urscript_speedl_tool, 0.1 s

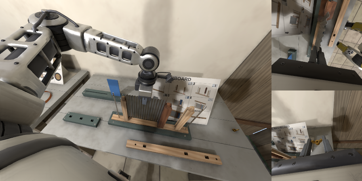R 579 252 159, -2 41 91, 100 0 2, 35. L 43 338 271, 0 100 0, -19 0 -98, 5. Base. Head 24 45. Camera 584, 0 70 71, 100 0 0

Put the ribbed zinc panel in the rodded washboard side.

speedl(in_tool([0.000, 0.000, 0.000, 0.00, 0.00, 0.00]), a=5) # right
rq_move(197) # right
speedl(in_tool([-0.002, 0.001, 0.068, 0.00, 0.00, 0.00]), a=5) # left
rq_move(252) # left
set_base([0.000, 0.000, 0.00])
set_head([0.00, 0.00])
